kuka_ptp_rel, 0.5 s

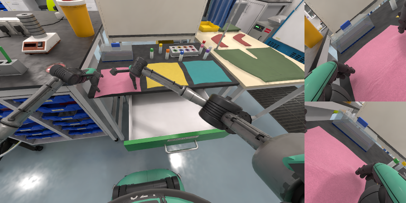R joints 65 13 -61 79 18 -67 52, 653 24 842, 18 5 -98, 98 11 19, 96, tips 15 -13 122, 21 106 124, 4 106 125, -13 107 121, -28 103 103. L joints 48 45 -40 97 34 -57 34, 639 223 844, 20 -6 -98, -98 7 -21, 90, tips 18 -1 125, 21 -105 124, 4 -107 125, -12 -106 122, -28 -104 102. Torso joints 208. Base. Head -8 42. Camera 154 -12 1250, 61 -10 -78, -14 -99 2

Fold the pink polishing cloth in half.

R: PTP_REL {A1 1.11, A2 -0.29, A3 0.76, A4 -0.32, A5 1.26, A6 -0.90, A7 -1.14}
R: GRIP(74.5)
R: SET_thumb({thumb_x -0.5, thumb_y 19.4, thumb_z 3.6})
R: SET_index({index_x -0.1, index_y -16.8, index_z 0.8})
R: SET_middle({middle_x 0.0, middle_y -13.6, middle_z 0.0})
R: SET_ring({ring_x -0.1, ring_y -14.7, ring_z 0.2})
R: SET_little({little_x 0.5, little_y -13.6, little_z 6.6})
L: PTP_REL {A1 1.45, A2 -0.35, A3 0.25, A4 -0.09, A5 0.89, A6 -1.60, A7 -0.60}
L: GRIP(74.9)
L: SET_thumb({thumb_x -1.8, thumb_y -12.1, thumb_z 1.7})
L: SET_index({index_x 0.1, index_y 14.0, index_z 0.8})
L: SET_middle({middle_x 0.1, middle_y 13.7, middle_z 0.0})
L: SET_ring({ring_x 0.0, ring_y 13.9, ring_z 0.1})
L: SET_little({little_x 0.5, little_y 9.1, little_z 4.5})
